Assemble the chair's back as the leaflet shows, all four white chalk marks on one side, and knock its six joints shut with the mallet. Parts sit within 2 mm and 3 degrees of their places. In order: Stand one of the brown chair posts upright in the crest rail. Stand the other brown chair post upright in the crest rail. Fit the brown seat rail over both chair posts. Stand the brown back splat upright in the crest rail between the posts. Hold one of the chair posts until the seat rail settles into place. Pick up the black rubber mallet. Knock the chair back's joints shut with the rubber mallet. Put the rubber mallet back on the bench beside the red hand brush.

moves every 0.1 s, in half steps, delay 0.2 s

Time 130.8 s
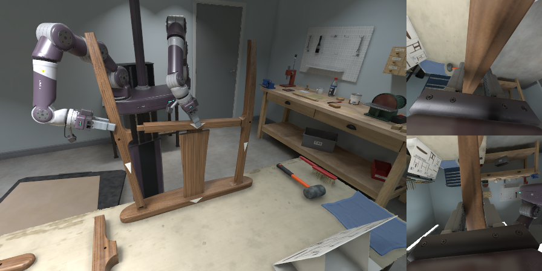C525 R412582449589532534462508592040e370501457 L495594484539590517461500592040e470489520

L498500504
L498500504501500498500
hold
L500500504499500497500
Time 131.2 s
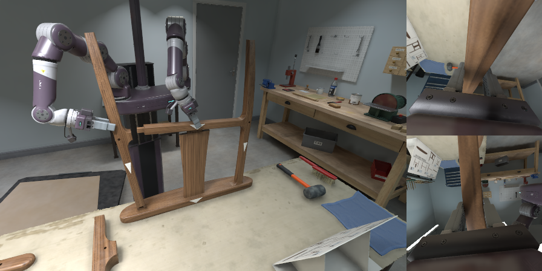C525 R412582449589532534462508592040e370501457 L495595484541590518461499592040e469490519

L500500504499500497500
L499500506501500498500
L498500504501500498500
L500502504502500496500
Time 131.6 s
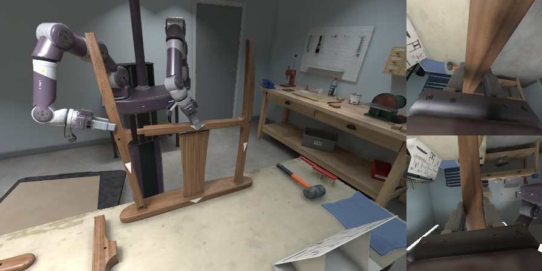C525 R412582449589532534462508592040e370501457 L495595485542589518461500592040e469490518

L500496504500500500500
L500496504500500500500
hold
hold
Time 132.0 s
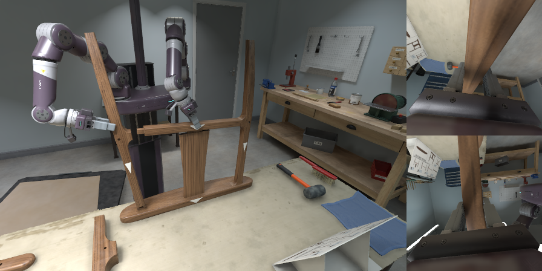C525 R412582449589532534462508592040e370501457 L495595485542589518461500592040e469490518

hold
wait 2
L501494503
L499492502
L496492500
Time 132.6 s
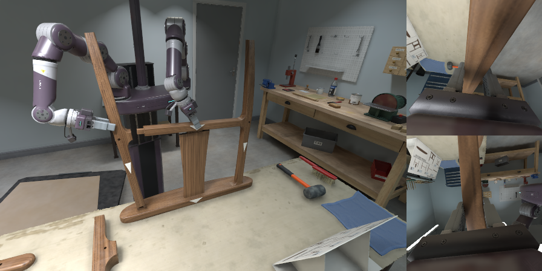C525 R412582449589532534462508592040e370501457 L495595484542589518461500592040e469490518

L493494501
L493496501
L491494501
L491494501
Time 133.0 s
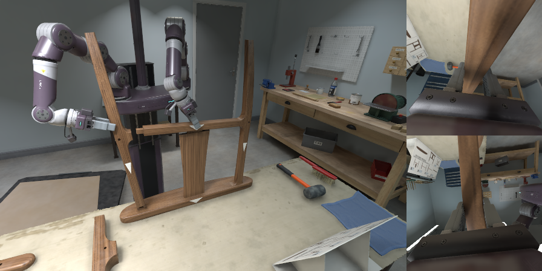C525 R412582449588532534462508592040e370501457 L494595484542589518461500592040e468490518

L492494503501500498500
L494496504
L495498502503500497500
L497500503
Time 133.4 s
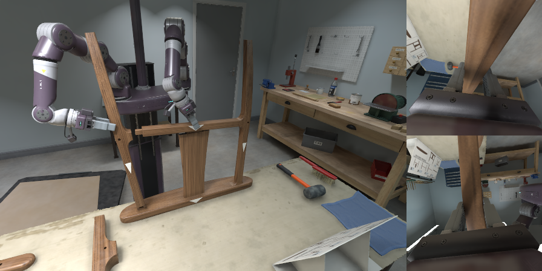C525 R412582449588532534462508592040e370501457 L493596484542589518460501592040e467491518

L498500504502500496500
L502500505502500496500
L504502506502500496500
L504502506502500496500
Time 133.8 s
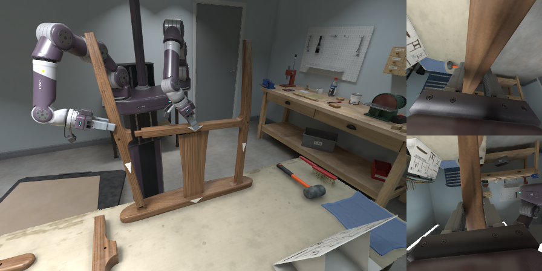C525 R412582449589532534462508592040e370501457 L493597483544588519460500592040e467492516

L502502505502500496500
L502502505502500496500
L502502505500500496500
L500502504
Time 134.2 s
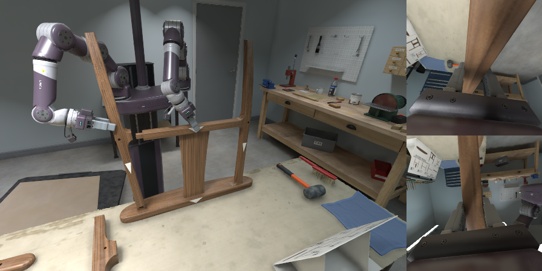C525 R412582449588532534462508592040e370501457 L493598484546587520460499592040e467494515

L499500506502502496500
hold
hold
hold
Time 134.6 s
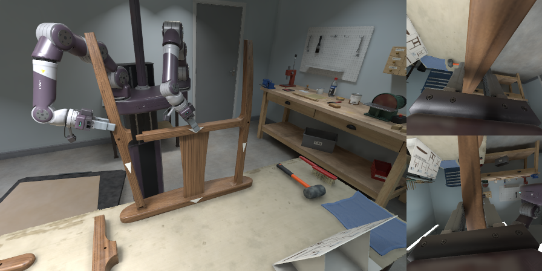C525 R412582449589532534462508592040e370501457 L493599484547586520461500592040e466494515

L500496504500500500500
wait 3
L500498504500500500526
hold
hold
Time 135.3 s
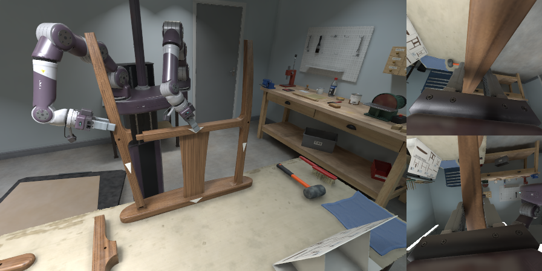C525 R412582449589532534462508592040e370501457 L493599484547586520461500592054e466494515

hold
L499498502
L496490500
L489480500
L484466497
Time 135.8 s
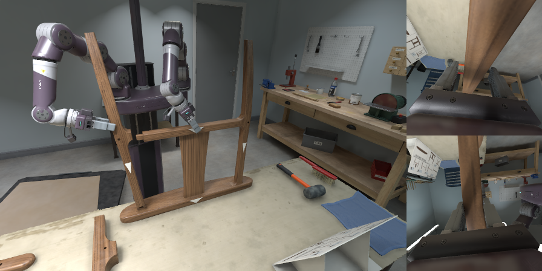C525 R412582449589532534462508592040e370501457 L493598484547586520461500592066e466494515

L478458495
L480460496
L484468497501500498500
L491482501
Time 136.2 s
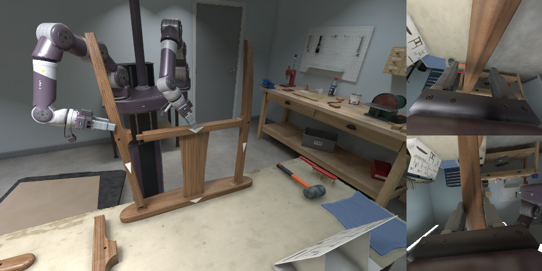C525 R412582449589532534462508592040e370501457 L489591482547586520461500592066e464490518

L497492501
L501498503
hold
hold
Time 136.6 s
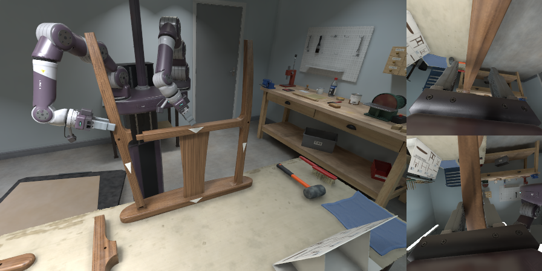C525 R412582449589532534462508592040e370501457 L487588481548585520461500592066e463490518

hold
R502494510502500501500
R506494516501500503500
R511494516
R512492514501498503500
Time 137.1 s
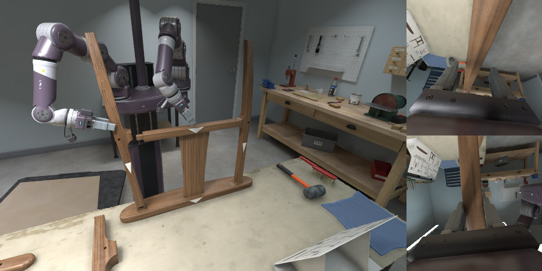C525 R412582450588532534462508592040e370500458 L488588481548585521461500592066e463490518

hold
R502494505
R498494504504500500500
hold
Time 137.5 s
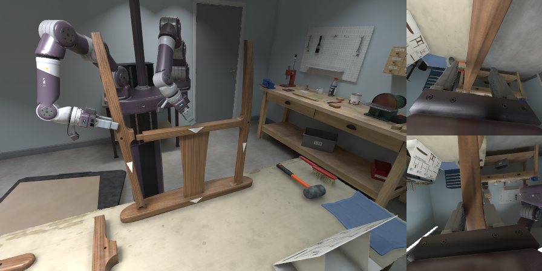C525 R414582452588534534461509592040e372499458 L488588481548585520461500592066e463490518

hold
hold
hold
R501494507
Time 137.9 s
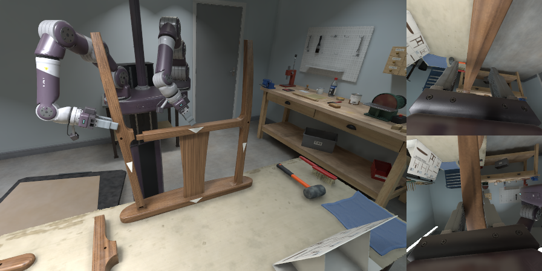C525 R414582451588534534462508592040e372499458 L488588481548585520461500592066e463490518

hold
R499494506
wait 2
R501494507
R506494507504500502500
R508496508
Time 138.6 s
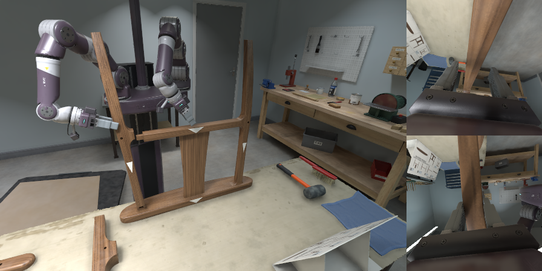C525 R414582452588534533462509592040e372498459 L488588481548585520461500592066e463490518

R508500508
R506504507504500502500
R506504507
R507502509
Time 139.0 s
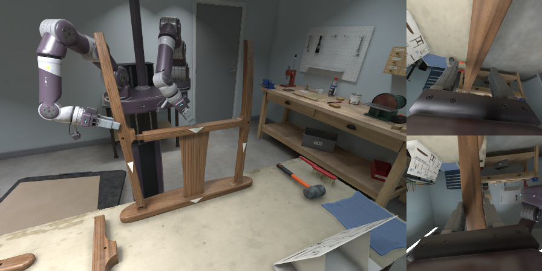C525 R415583452587535533462508592040e373498458 L488588481548585520461500592066e463490518

R510502511503498503500
R513500510
R513502510503500503500
R510500511
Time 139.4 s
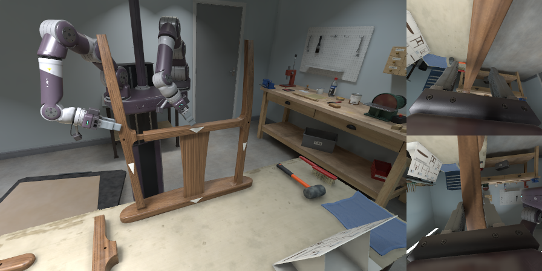C525 R417584453587537533461508592040e374498458 L487588481548585520461500592066e463490518

R507500509
R508498508
R508498508504500502500
R505496509
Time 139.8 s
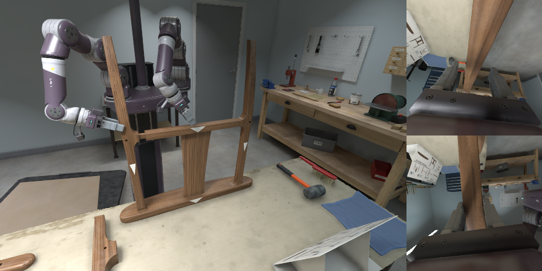C525 R419585454586538533462508592040e375498458 L488588481548585520461500592066e463490518

R505494509
R507494509504498502500
R509494508
R509494508504500502500
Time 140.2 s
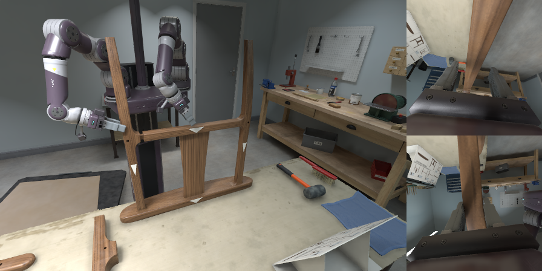C525 R420586454586540532461508592040e376497458 L488588481548585520461500592066e463490518

R509494508504500502500
R509494510502500501500
R509494510502500501500
R508494508504500502500
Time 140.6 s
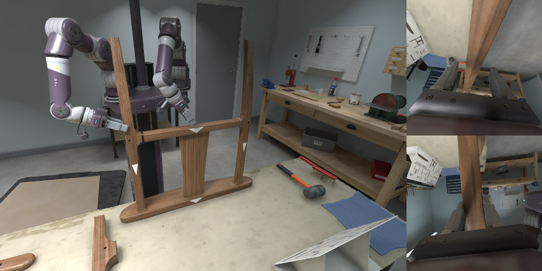C525 R422586455585541533461508592040e378496459 L488588481548585520461500592066e463490518

R506494507
hold
hold
R500496504 L526484526502514494500
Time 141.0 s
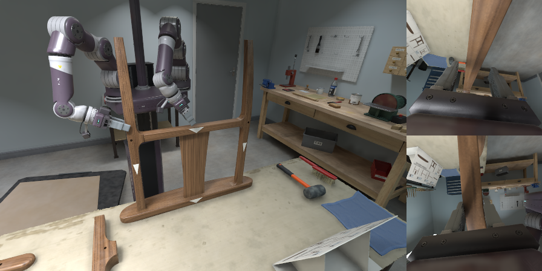C525 R424586456585542532461508592040e379496459 L488588481548585520461500592066e463490518

R502500505500500500510 L553472549505530489500
R501500507 L572466570508546486500
R501500507502500501505 L580466582513556486500
L577474585518560488500
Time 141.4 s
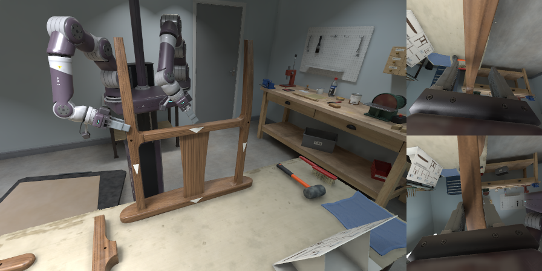C525 R424586456585543532461509592050e379496459 L495585487555582515475499597066e465483526

R496496500500500500518 L570484585522562490500
R472484490 L566496579526560490500
R450474479500504500500 L565504576533558490500
R451478466502516501500e482494507 L567510572536556492500e534500538
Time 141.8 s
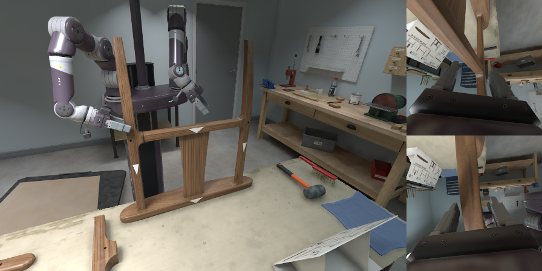C525 R423585456585542532461508592071e378496460 L511581505564577498518487597066e471476540

R462490456504528502500 L569514567537552490500
R471498451506536501500 L575516563540552489500
R472502449506538501500 L578514557542550490500
R460498446506540501500 L578514555542550490500
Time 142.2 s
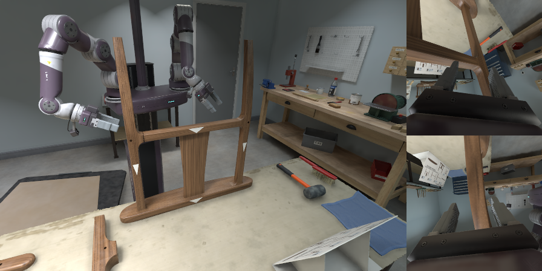C525 R413582447588542521474506597071e371495462 L525583518567574491552461576066e479476546

R441490444506540501500 L575514554542550490500
R425484446507540499500 L571510552542550488500
R417482451508540497500 L567508553540552487500
R412480458508540497500 L560504552540552489500
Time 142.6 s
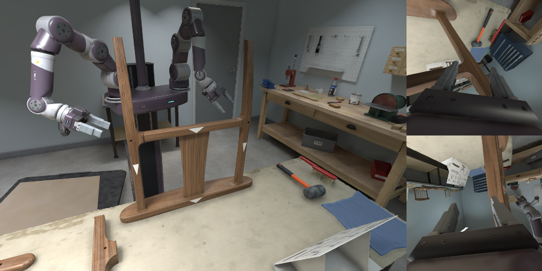C525 R403582435591542497503500600071e363496465 L541587529568572488570439537066e491479550

R407478462506540496500 L556502552539552491500
R403476467507540494500 L551500553539552491500
R400474474507540494500 L546500555540552489500
R396472479505540493500 L542500555540552489500
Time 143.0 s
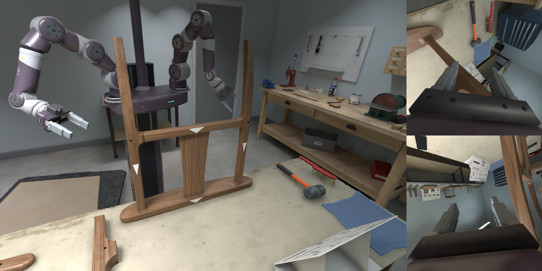C525 R384578425588540473532494595071e354496470 L554588540568571482571430490066e500480559

R395472485503538493500 L540500554540550489500
R409474494503534493500e477500518 L540500554538550488500e512506544
R431478499502526494500 L540500554537550490500
R462488501502516496500 L543500553540550489500
